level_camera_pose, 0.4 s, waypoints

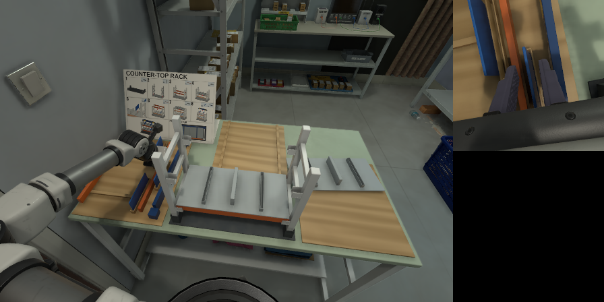R -245 593 556, 7 84 54, 99 0 -14, 27. Base. Head -2 45. Camera 1468, 0 70 71, 100 0 0
R439648389507584554599500486027 B500500500 E500500

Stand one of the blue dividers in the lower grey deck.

R439654391508584554599501485027 E500501
